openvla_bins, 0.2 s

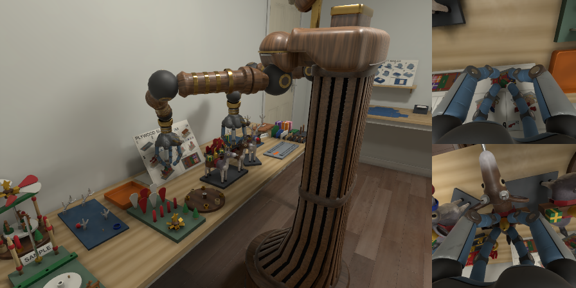R 102 -1 1497, 2 94 35, -100 0 7, 28, tips 0 -24 179, 24 0 179, 0 24 179, -24 0 178. L -257 104 1425, 2 94 35, 4 35 -94, 34, tips 0 27 178, 27 0 179, 0 -26 178, -26 0 179. Base. Camera 711, -2 -93 -35

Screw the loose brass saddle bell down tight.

128 127 128 127 61 102 37 128 128 128 128 128 128 128 128 128 128 128 128 128 128 128 128 128 128 44 128 128 128 128 128 128 128 128 128 128 128 128 128 128 128
